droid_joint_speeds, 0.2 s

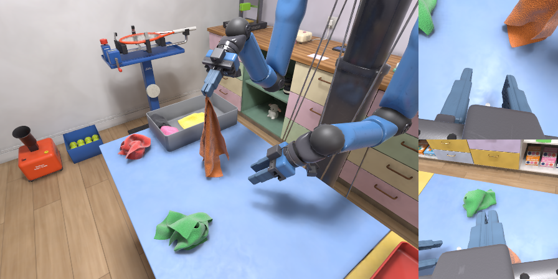R joints -7 3 140 15 -86 -11, 528 -103 316, 77 35 -53, 42 -91 0, 2. L joints -4 -8 115 32 -75 -46, 481 73 100, 45 -54 -71, -77 -64 0, 41. Torso joints 702. Base. Camera 850 402 607, -42 -66 -62, -83 56 -3

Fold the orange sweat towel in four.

[0.00, 0.00, 0.00, 0.00, 0.00, 0.00, 0.95, 0.00, 0.00, 0.00, 0.00, 0.00, 0.00, 0.56, 0.000, 0.000, 0.000, 0.00]
